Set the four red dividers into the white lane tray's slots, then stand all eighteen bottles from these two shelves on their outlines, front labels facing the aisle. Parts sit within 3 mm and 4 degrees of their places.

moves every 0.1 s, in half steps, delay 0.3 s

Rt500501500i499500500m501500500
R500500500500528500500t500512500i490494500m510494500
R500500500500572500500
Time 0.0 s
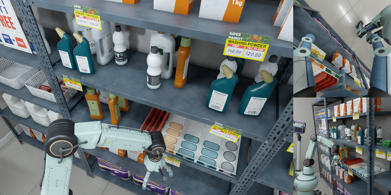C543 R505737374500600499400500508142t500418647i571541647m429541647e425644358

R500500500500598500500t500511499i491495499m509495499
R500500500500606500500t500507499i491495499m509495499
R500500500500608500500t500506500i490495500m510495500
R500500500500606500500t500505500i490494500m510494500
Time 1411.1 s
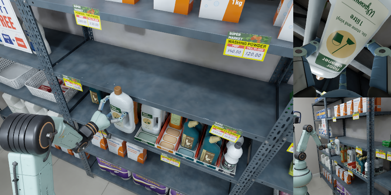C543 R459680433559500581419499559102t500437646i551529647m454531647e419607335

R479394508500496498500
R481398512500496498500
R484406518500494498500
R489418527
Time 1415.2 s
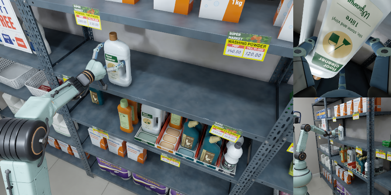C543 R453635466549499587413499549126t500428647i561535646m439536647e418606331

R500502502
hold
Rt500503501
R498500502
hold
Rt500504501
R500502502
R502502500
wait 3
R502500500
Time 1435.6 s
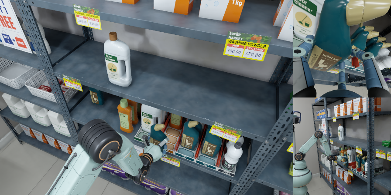C543 R517726414551525582586493449078t500420645i513521647m468518644e460628346

R421496538
R422498536
R426498536
R428498536
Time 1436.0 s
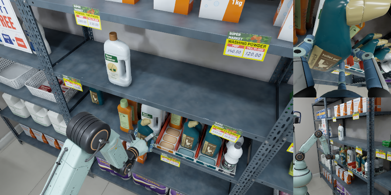C543 R498726423551525582586493449078t500420645i513520647m468518644e450627353

R428498536
R426500536
R417500543
R410502550
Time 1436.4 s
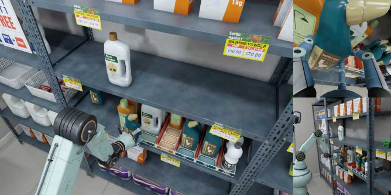C543 R481726431551525582586493449078t500420645i513520647m468518644e440627358

R411502557
R415502559
R421502564
R424502570
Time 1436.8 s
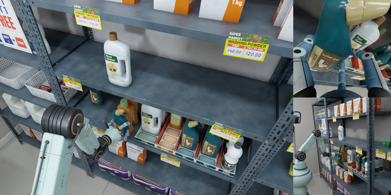C543 R463726441551525582586493449078t500420645i513520647m468518644e427628364

R429502577
R431502583502500500500
R431502583
R431502583
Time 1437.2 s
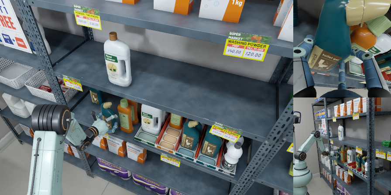C543 R445727456551525582586493449078t500420645i513521647m468518644e416632370

R432500585500500502500
R432500587
R434500585
R437502582
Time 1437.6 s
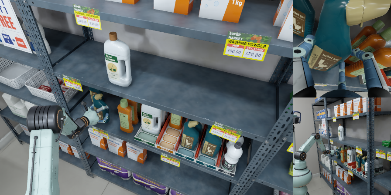C543 R430728475552525582585493448078t500420645i513521647m468518644e406641376

R448502567
R463506548
R481512526502500500500
R495518508
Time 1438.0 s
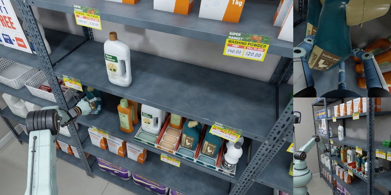C543 R416729494552525581585493448078t500420645i513520647m468518644e398654382

R502520500
R502520500
R502510500
hold
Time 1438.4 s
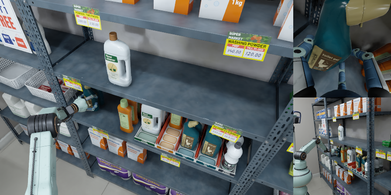C543 R410732501552525581585493447078t500420645i513520647m468518644e395662385

R502502498
hold
hold
hold
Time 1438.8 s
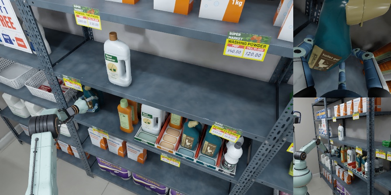C543 R410735501552525582585494448078t500420645i513520647m468518644e395664386

hold
Rt500492498i512507500m497502500
Rt500486495i511504499m496503501
Rt500482492i510502498m494503501
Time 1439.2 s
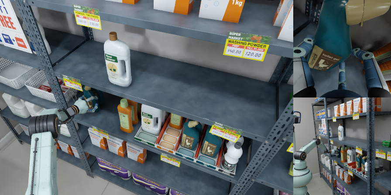C543 R410735501552525582585494448078t500420645i514520648m468518644e395664386

Rt500482489i512504499m497502501
R500502500t500490494i509499500m501499501
Rt500496498i507497501m503498501
Rt500500501
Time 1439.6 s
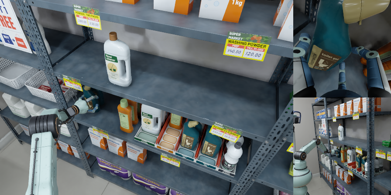C543 R411735501552525582585494448094t500407641i523523647m465520645e395664386

Rt500499500i501497500m502499501
Rt500499500i500498500
Rt500500501
Rt500501501i500499500
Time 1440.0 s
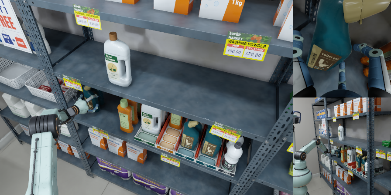C543 R411735501552525582585494448104t500397635i532521647m466519646e395664386

hold
R498500498t500502501
R494500479t500501500
R491500457
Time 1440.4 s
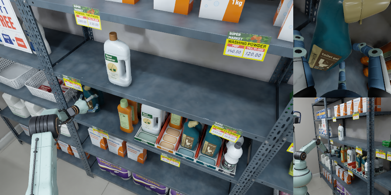C543 R411735501552525582585494448103t500397635i532520647m467519647e395664386

R484498444t500499499
R485500438
R511500433
R542500430502502502500
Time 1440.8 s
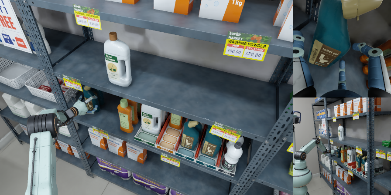C543 R409735496552525582585494448102t500399636i532519647m467519647e394661384

R568500429
R582500429
R588498433
R589498437
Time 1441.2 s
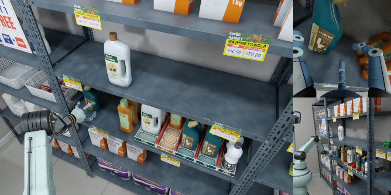C543 R411735482551525582585495448103t500398635i532519647m467519647e395651380

R589500437
R589500437
R589500439
R591500442
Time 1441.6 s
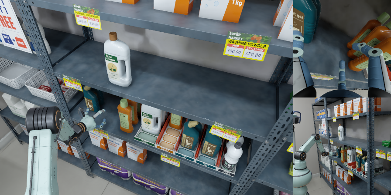C543 R430735467551525582585495448103t500398635i532519647m467519647e405643377

R590500446
R592498448502500502500
R596500448
R598500448
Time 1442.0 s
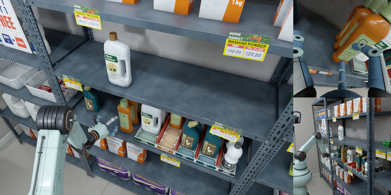C543 R450736452552525582585495448103t500398635i532519647m467519647e418638374

R596498448
R594498450
R596498448
R596500448
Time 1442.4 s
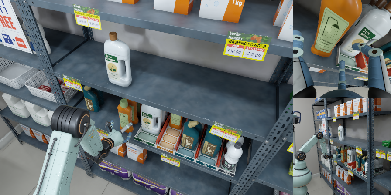C543 R468735442551525582585497448103t500398635i532519647m467519647e434636369

R596500450500500502500
R596500450
R598498448
R596500448
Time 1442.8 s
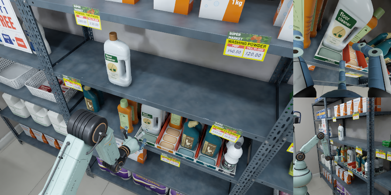C543 R492735429551525582585496448103t500398635i532519647m467519647e449635362

R596498448
R596498450
R596498452502500500500
R600500453
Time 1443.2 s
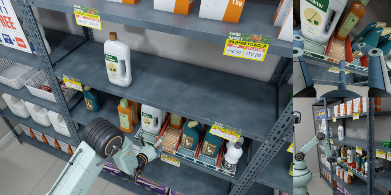C543 R513735418551526582585497448103t500398635i532519647m467519647e464636352

R599500461
R594498472
R574498488500502502500
R552498502502502504500
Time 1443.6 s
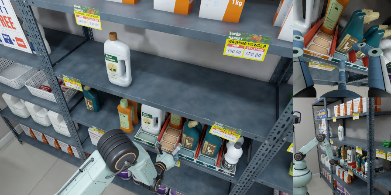C543 R535735407551525582586497448103t500398635i532519647m467519647e475638342

R525500507
hold
hold
hold
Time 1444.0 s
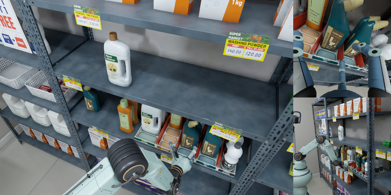C543 R551735403551526582585499448103t500398635i532519647m467519647e482642337

hold
hold
hold
R508500517
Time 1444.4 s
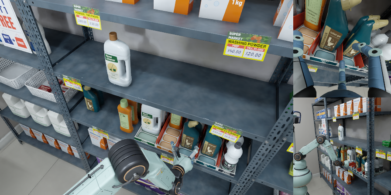C543 R552735403551526582585499448103t500398635i532519647m467519647e482643337

R520502534
R527504547500500502500
R530502554
R529502551
R525502545
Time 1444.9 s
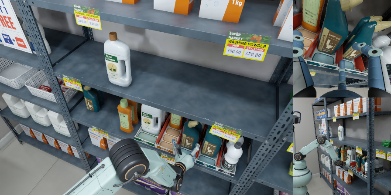C543 R555735408551526582585499448103t500398635i532519647m467519647e482644339

R524500541500500500500
R522500535
R517504526
R512506517
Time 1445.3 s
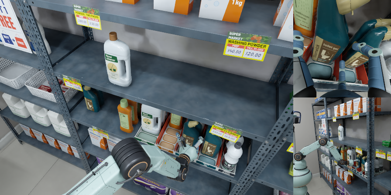C543 R562735419551526582585500448103t500398635i532519647m467519647e483650343

R507504509
hold
hold
hold
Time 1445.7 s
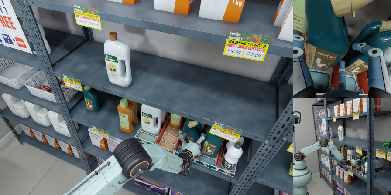C543 R565736425550526582585500448103t500398635i532519647m467519647e484654346

Ri489493500m512494500
hold
Ri488493500m512493500
Ri493495500m508495500
hold
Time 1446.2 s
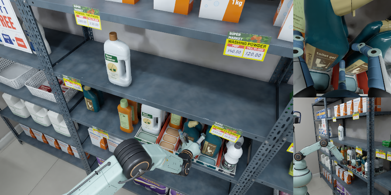C543 R565736425551526582585500448096t500398635i528517647m472517647e484655346

Rt500499500
hold
Rm502498499
Rt500502501m502498498
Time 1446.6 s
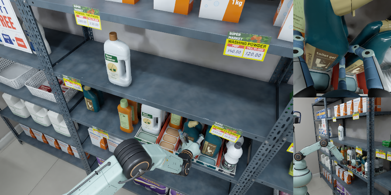C543 R566736425551526582585500448082t500397635i519511647m481511647e484655346

hold
Rt500501500m501498497
Rt500498498m501498498
Rt500512507m500498499
Rt500524511m500498502
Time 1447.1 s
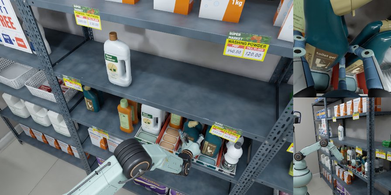C543 R566736425551526582585500448080t500398636i519510647m482510646e484655346

Rt500525511m499498503
Rt500530510m499496503
Rt500535508i499496498m500492501
Rt500540507i499491496m500486498
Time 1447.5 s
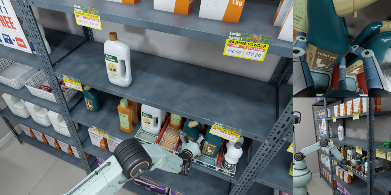C543 R565736425550526582585500448075t500407641i518512647m482513647e484655346

Rt500539505i499485495m502481494
Rt500534505i498481494m501481494
Rt500528506i495479493m501480495
hold
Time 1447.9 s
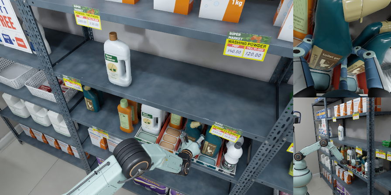C543 R565736425550526582585500448073t500420644i519519648m481519650e484654346

R502504498
hold
hold
R502498498
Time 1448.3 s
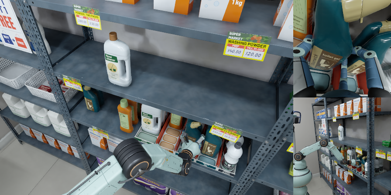C543 R565736425550526582585500448073t500419644i518519647m481519648e484654346

R502492498
R502490498
hold
hold
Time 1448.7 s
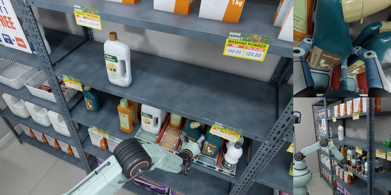C543 R565735425551526582585500448073t500419644i518519647m481519648e484654346

hold
hold
hold
hold
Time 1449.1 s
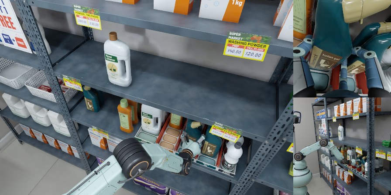C543 R566735425551526582585499448073t500420645i518519647m480519649e484654346

R498496498
R496492498498500500500
R493486493496500500500
R489478489496500500500
R488468479496500500500
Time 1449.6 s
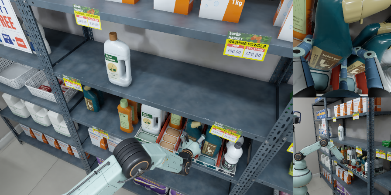C543 R566735425551526582585499448073t500420645i518519647m480519649e484653346

R485460470
R479456470
R472456477
R463462492
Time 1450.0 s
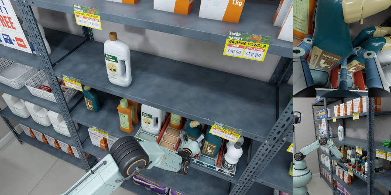C543 R564730422551529581585496448073t500420645i517519647m480519649e481648344

R451470507
R436478515
R426482516
R418486517500498502500
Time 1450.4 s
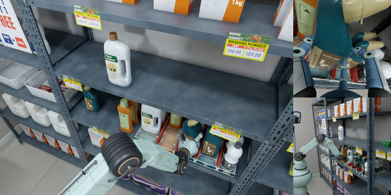C543 R558721417551529581585496448073t500420645i517519647m480519649e476638340

R413492519
R409498520
R407500520
R413500519
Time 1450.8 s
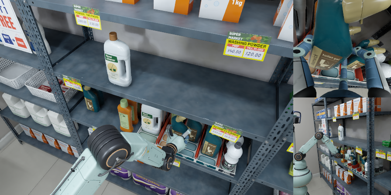C543 R542718421551529581585496448073t500420645i517519647m480519649e467630342

R415500519
R420502517
R422502518
R417504519
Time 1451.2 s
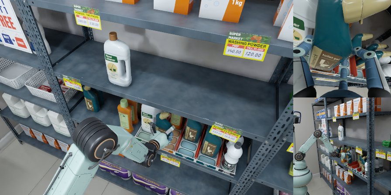C543 R522718425550529581586497448073t500420645i517519647m480519649e457625345

R411506520
R403506522502498500500
R397506523
R397508525
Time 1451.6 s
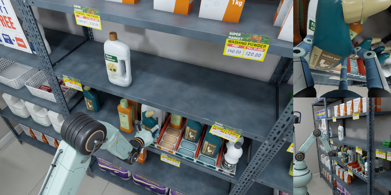C543 R504719430550529581586497448073t500420645i517519647m480519649e448623349

R398508527
R400508529
R402506534
R405508540
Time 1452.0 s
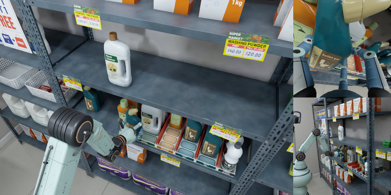C543 R482721435550528582586497449073t500420645i517519647m480519649e438623355

R409508544
R410506550
R414506555
R413508559
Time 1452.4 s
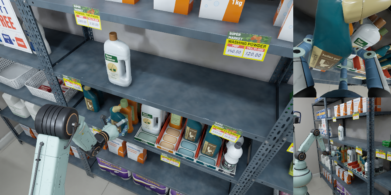C543 R463723442550528582586497449073t500419645i517519647m480519649e425625361

R413508561
R413506563
R413506563
R413508563
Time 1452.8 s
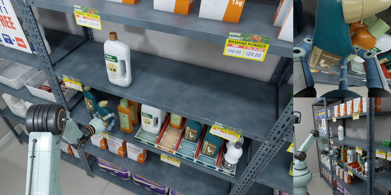C543 R441725456550528582586497449073t500419645i517519647m480519649e413630367

R413508563502500502500
R417506561
R419506558
R432508547
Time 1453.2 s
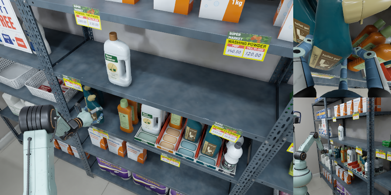C543 R422727470550528582586497449073t500419645i517519647m480519649e402637373

R454510533
R478514516
R491520505
R498520500
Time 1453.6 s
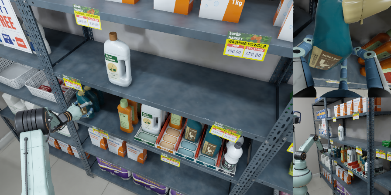C543 R404729483550528582585498448073t500419645i517519647m480519649e392647377

R500520498
R502510498
hold
R500498498
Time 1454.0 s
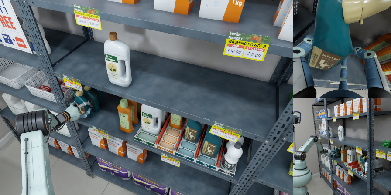C543 R401734485550528582586498448073t500419645i517519647m480519649e390652380

hold
hold
R500498500500502500500
hold
